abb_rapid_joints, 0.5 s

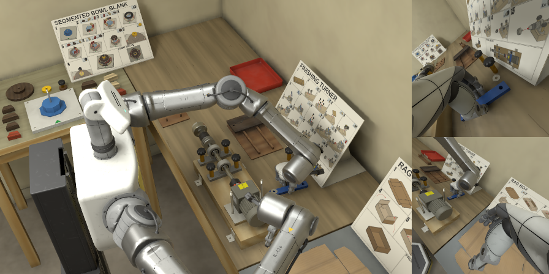R joints 55 91 -45 119 -80 62 -159, 476 -264 247, -22 12 -97, 89 43 -14, 89, tips 10 -2 134, 25 104 136, 6 104 135, -12 104 131. L joints 95 18 -115 61 -85 88 -32, 643 88 16, 0 2 -100, -1 -100 -2, 19, tips 15 -31 134, 25 -67 135, 6 -66 135, -11 -43 65. Torso joints 711. Base. Camera 127 -1173 1492, 14 73 -66, 96 -26 -9
T_ROB_R: MoveAbsJ [54.9,90.5,-45.2,118.6,-79.7,61.7,-158.6], vmax, fine, tool0;
T_ROB_R: g_MoveTo 89.2;
T_ROB_R: Set_thumb [10.1,-1.7,133.6];
T_ROB_R: Set_index [24.9,103.6,135.6];
T_ROB_R: Set_middle [6.4,103.8,135.5];
T_ROB_R: Set_ring [-11.6,104.2,131.4];
T_ROB_L: MoveAbsJ [94.5,18.2,-115.5,60.6,-84.9,87.8,-32.1], vmax, fine, tool0;
T_ROB_L: g_MoveTo 18.9;
T_ROB_L: Set_thumb [15.4,-31.5,133.9];
T_ROB_L: Set_index [25.0,-66.7,135.1];
T_ROB_L: Set_middle [6.1,-66.4,134.7];
T_ROB_L: Set_ring [-10.9,-43.4,65.3];
Set_torso [710.8];
Set_base [0.0,0.0,0.0];

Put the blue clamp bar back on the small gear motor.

T_ROB_R: MoveAbsJ [54.9,90.6,-45.2,118.7,-79.6,61.7,-158.6], vmax, fine, tool0;
T_ROB_R: g_MoveTo 89.1;
T_ROB_R: Set_thumb [10.1,-2.3,133.6];
T_ROB_R: Set_middle [6.3,104.7,134.8];
T_ROB_R: Set_ring [-11.7,104.6,131.4];
T_ROB_L: MoveAbsJ [95.2,18.5,-115.3,61.0,-84.6,88.4,-32.3], vmax, fine, tool0;
T_ROB_L: g_MoveTo 4.4;
T_ROB_L: Set_thumb [17.0,-51.3,128.4];
T_ROB_L: Set_index [23.7,-57.9,132.4];
T_ROB_L: Set_middle [5.8,-57.8,130.9];
T_ROB_L: Set_ring [-10.9,-45.5,60.3];
Set_base [-0.1,0.0,0.0];
